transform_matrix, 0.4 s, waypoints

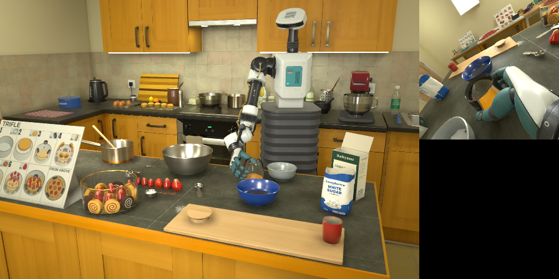R 677 -254 59, 57 71 -40, 78 -62 0, 83, tips 16 -2 125, 21 93 125, 4 98 125, -13 98 122, -27 97 106. Base. Camera 2084 -346 557, -97 -6 -25, -6 100 -1
matrix: 0.248 0.783 0.571 0.677 0.319 -0.622 0.715 -0.254 0.915 0.004 -0.404 0.059; gripper: 0.083; thumb: 0.016 -0.002 0.125; index: 0.021 0.093 0.125; middle: 0.004 0.098 0.125; ring: -0.013 0.098 0.122; little: -0.027 0.097 0.106
base: 0.000 0.000 0.000

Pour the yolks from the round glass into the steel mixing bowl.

gripper: 0.078; thumb: 0.015 0.001 0.125; index: 0.022 0.092 0.126; middle: 0.004 0.091 0.125; ring: -0.013 0.090 0.122; little: -0.027 0.088 0.109
